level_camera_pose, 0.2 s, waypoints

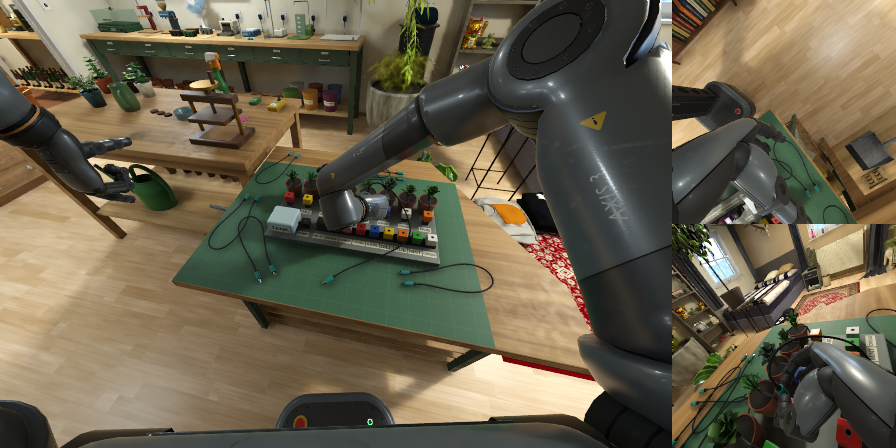R 93 432 500, -11 54 83, 98 19 1, 0, tips 17 34 108, 25 57 109, 6 45 63, -14 43 56. L -430 269 394, 19 57 80, 5 -82 57, 71, tips 17 13 122, 29 -105 123, 6 -43 75, -13 -40 67. Base. Head -1 47. Camera 527, 0 74 68, 100 0 0
R523608375489554583598519501000t500500500i500500500m500500500r500500500 L393567348519557580505418557071t500500500i500500500m500500500r500500500 B500500500 E500500

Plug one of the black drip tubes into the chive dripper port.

R523612378488552585598520501000t501507498i499492494 L392567349519557580505418557071m500501501
